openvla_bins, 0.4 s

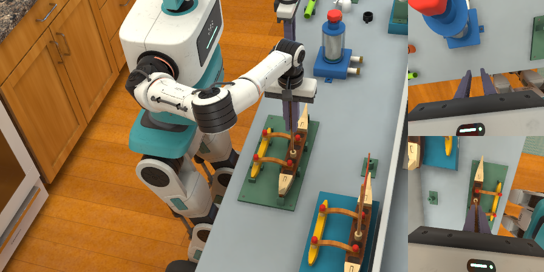R 243 -28 1648, 13 68 72, -94 -15 31, 7. L 287 -314 1976, 14 68 72, -32 72 -62, 28. Base. Camera 1368, -14 -68 -72

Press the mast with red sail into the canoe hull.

129 131 132 128 129 127 0 128 128 128 128 128 128 55 128 128 128
